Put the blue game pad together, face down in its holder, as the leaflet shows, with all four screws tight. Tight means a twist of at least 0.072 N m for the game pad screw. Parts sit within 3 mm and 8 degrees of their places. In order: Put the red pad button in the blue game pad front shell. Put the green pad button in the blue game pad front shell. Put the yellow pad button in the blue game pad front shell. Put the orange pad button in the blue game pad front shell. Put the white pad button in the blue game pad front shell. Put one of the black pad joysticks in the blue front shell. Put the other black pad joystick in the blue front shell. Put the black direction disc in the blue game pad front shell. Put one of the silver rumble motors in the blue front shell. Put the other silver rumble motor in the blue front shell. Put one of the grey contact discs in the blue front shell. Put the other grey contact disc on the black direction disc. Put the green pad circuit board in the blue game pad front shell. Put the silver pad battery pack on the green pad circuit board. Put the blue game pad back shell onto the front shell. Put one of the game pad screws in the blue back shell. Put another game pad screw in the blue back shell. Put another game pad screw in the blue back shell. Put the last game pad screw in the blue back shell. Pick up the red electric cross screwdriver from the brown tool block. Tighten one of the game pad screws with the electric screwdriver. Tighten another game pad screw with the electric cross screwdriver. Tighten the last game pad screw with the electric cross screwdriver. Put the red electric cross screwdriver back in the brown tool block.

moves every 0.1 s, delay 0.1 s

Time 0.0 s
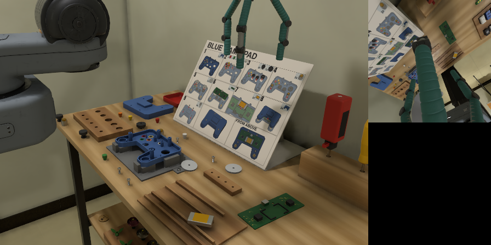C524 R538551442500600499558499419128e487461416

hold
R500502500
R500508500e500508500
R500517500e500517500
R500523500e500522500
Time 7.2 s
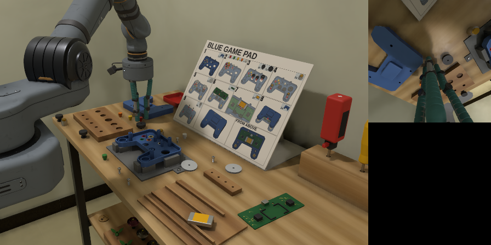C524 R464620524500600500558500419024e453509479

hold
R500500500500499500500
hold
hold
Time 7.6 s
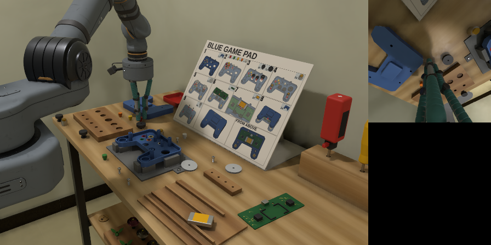C524 R464620525500600500559500419012e453509479

R500488500500500500496
R501475498
R502465489
R503464479
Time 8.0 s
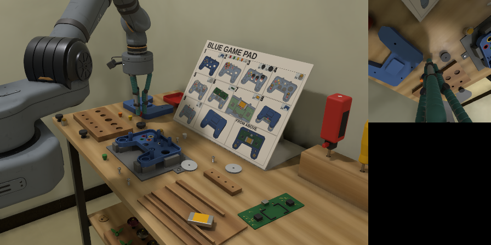C524 R464613524500600500559500419012e453506477

R506472466
R508483456
R509493451
R509498450
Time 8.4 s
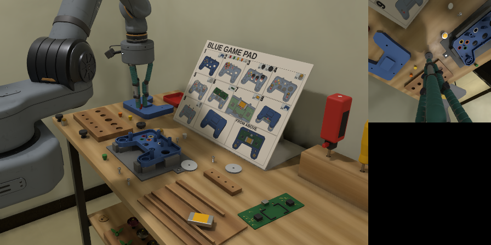C524 R467603509500600501559501419012e454493464

R508502449
R508504451
R507510459
R505516470
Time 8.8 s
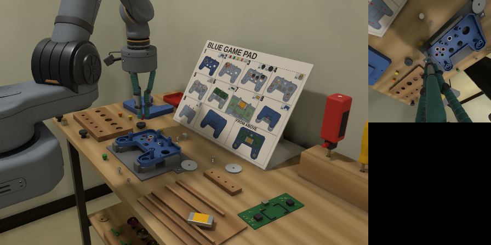C524 R470604488500600501559501419012e457486451

R503519484
R501517495
R500510499
hold
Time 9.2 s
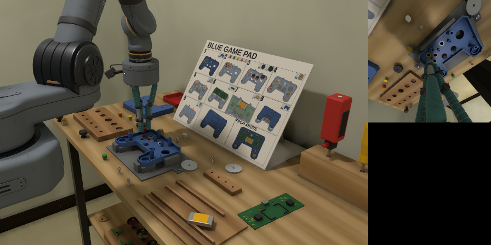C524 R471611482499600500558500419012e460487451

hold
hold
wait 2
R500501502
R500503504
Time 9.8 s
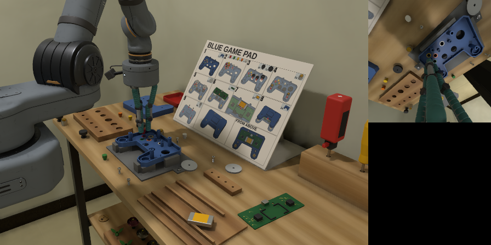C524 R471611482500600500559500419012e460487451

R500504503
R500503501
R500503500
R500503500
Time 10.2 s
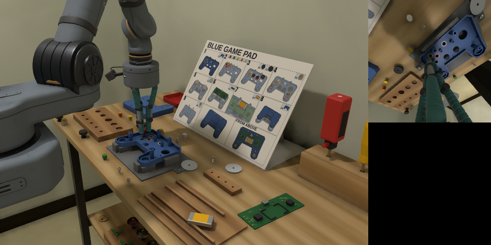C524 R471612483500600500559500419012e461488453

R500503500
R500503500
hold
hold
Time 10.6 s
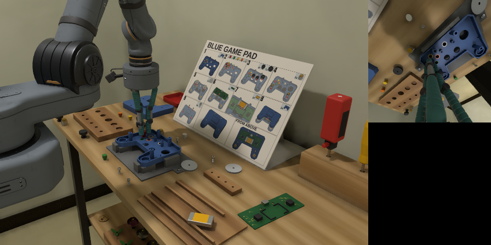C524 R471614483500600500559500419012e461489454

hold
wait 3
R500500500500500500510
R500500500500500500505
hold
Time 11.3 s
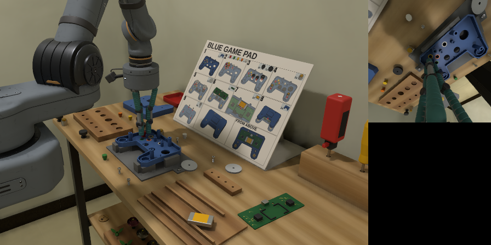C524 R471614483500600500559500419015e461489454

R500501500
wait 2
R500489500
R498478498500500500527
R488476487500502500500
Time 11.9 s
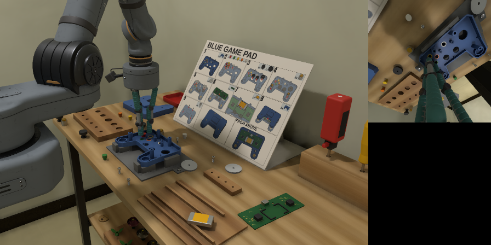C524 R471612483500600500559500419017e461488452

R475483475499505500500
R468491469499506500500
R467497467500506500500
R472501472500505500500e488493482
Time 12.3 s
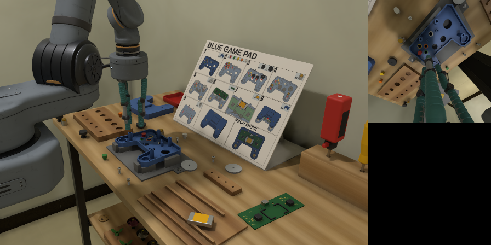C524 R463604474500600500554500416036e453481442

R479502478499504501500e495497486
R483503481499503501500e500500486
R482506482499503501500e502503487
R481512481499504501500e501508494
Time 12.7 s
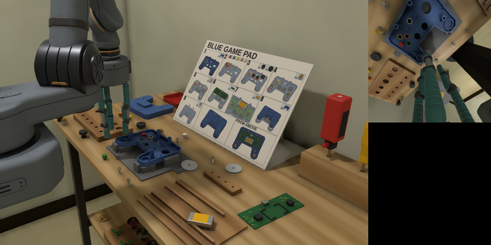C524 R453605464501600501548500413044e450479435

R483518484499504501500e498510502
R491519491500503501500e498511509
R497516498e501511508
R500509500
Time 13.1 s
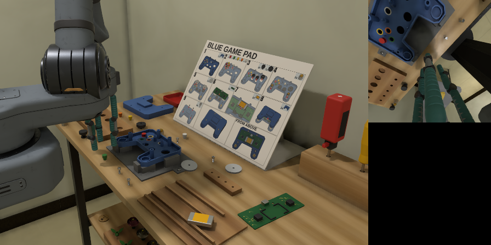C524 R446611458501600500544500410044e448482435

hold
hold
hold
hold
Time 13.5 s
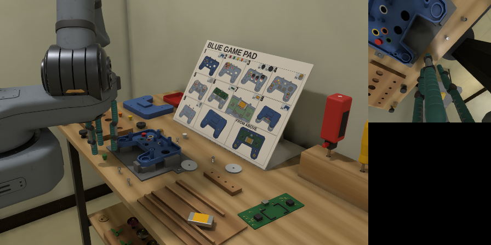C524 R446613458500600500544500410044e449484436

hold
R500506501500500500480
R500512502e500510507
R500514502e500512507
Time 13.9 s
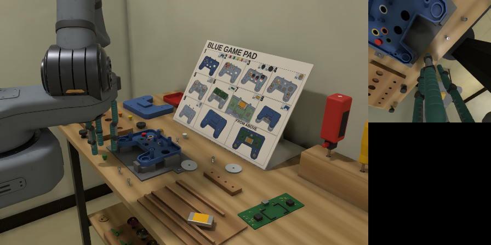C524 R446614458500600500544500410044e449484437

R501512501500500500500e500509507
R500507500e500507504
R500503500500501500485e501503497
R500501500e501502496
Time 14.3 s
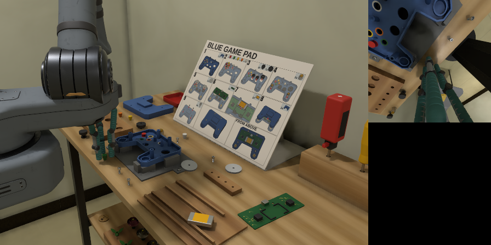C524 R446619458500600500543500410024e449489440

R500500500500499500500
hold
hold
R500500500500500500496
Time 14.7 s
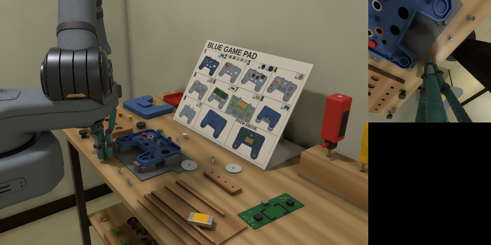C524 R446620458500600500544500410013e449489439

hold
R500498500
R500488500e503494484
R500478500500499500500
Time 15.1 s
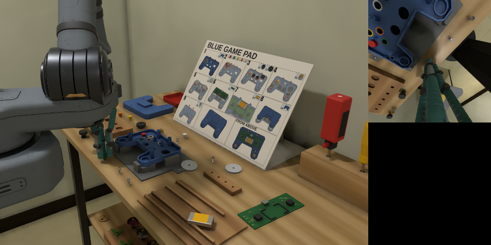C524 R446619458500600499544499410013e449489439

R500477499500493501500
R501482500500486501500
R503486502499482500500
R504486503500481500500
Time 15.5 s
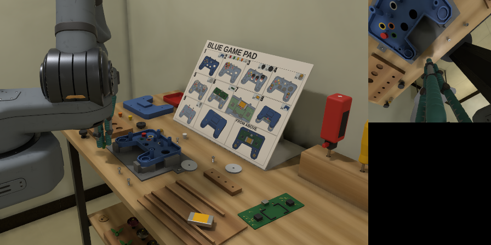C524 R447609459500600500559500419013e451483429

R506487505500482500500
R508488507500482500500
R510491508500482499500
R511493509500481499500
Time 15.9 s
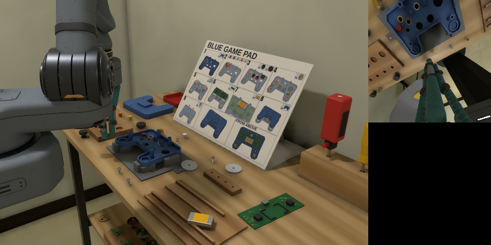C524 R450604461499600500576500436013e453482427

R511494509500481500500
R512496509500482500500
R512498509500482500500
R512498510500481499500
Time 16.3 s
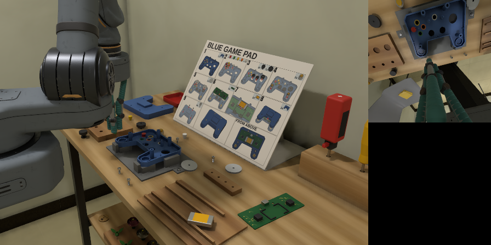C524 R455602465500600500591500459013e455482427

R512499510500481499500
R512500510500482500500
R513500510500482500500
R513500510501482499500
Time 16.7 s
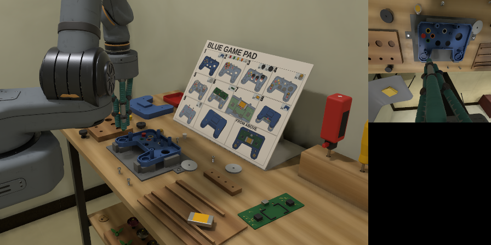C524 R461602469500600499599500489013e458483430

R512501510501482499500
R512501510500482499500
R512501510500481500500
R512502510500481500500
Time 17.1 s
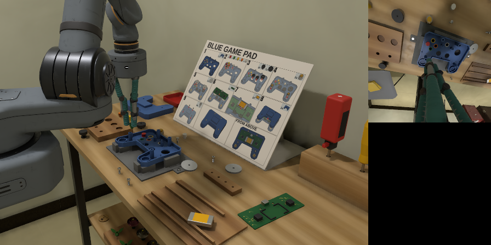C524 R466602474500600500599500517013e460485433

R512504509500482500500
R511506509501482499500
R507509506501483499500
R504511503500485500500
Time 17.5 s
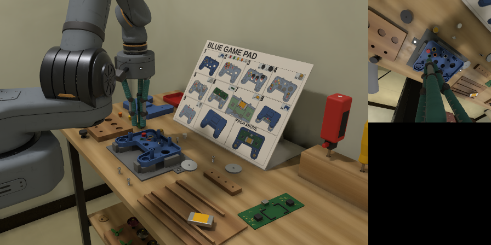C524 R470604477501600500592499539013e462487436

R501514501500491500500
R501515501
R500510500
hold
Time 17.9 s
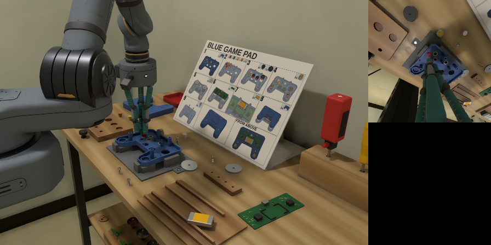C524 R471610477501600500587500549013e463490439

hold
hold
R500500500500499500500
hold
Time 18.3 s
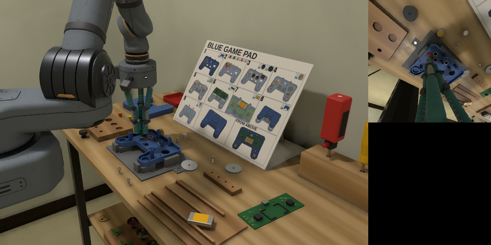C524 R471610477501600500587499549013e463490440

hold
R500504501
R500508501500499500500
R500508501
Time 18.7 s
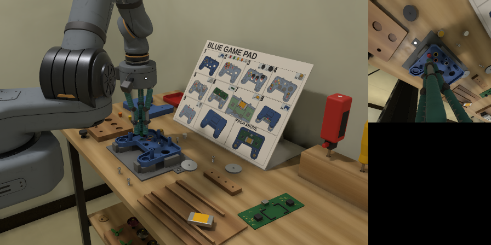C524 R471612477501600500586499551013e464491441

R500505500
R500504500
R500504500
hold
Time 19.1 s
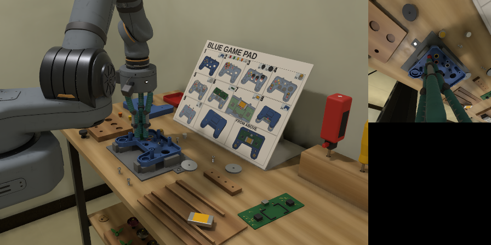C524 R471614478501600500586499551013e464492442

hold
hold
R500500500500500500510
R500500500500500500504
hold
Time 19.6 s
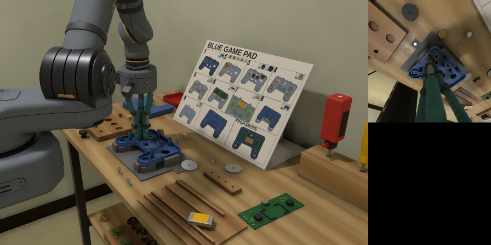C524 R471614478501600500586499551014e464493442

hold
hold
hold
R500488500
R499476503500501500527
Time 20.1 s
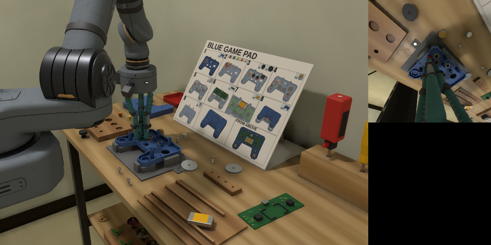C524 R471614478501600500586499551017e464492442

R494475519500505500500
R488482536499508500500
R484491548499511500500
R483497551500512500500
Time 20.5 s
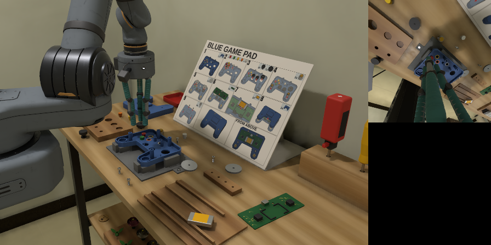C524 R468605485500600500589500545028e461490442

R484499551500511500500
R484500551500511500500
R484502552501511500500
R484505550501511500500
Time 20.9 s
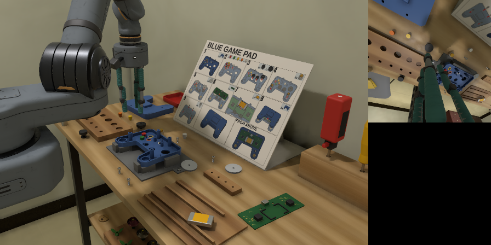C524 R462604507500600499596500529044e456497459

R486511544501510500500
R489518536501509500500
R494520521502506499500
R499518507502503499500
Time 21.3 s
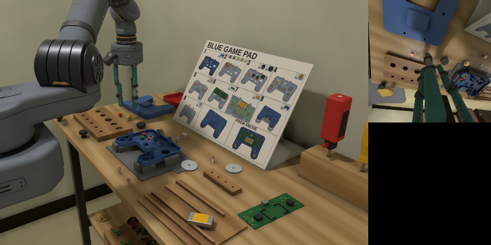C524 R456609526499600498599501514044e451508474

R501510500
R501504499
hold
hold
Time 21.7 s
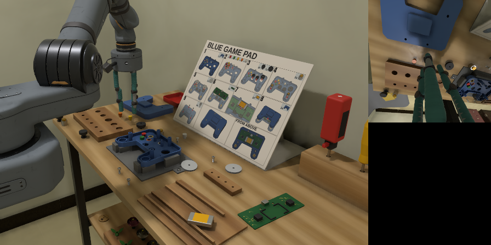C524 R455614527500600500599500512044e451511476

hold
hold
hold
R500506500500500500480
R500512500
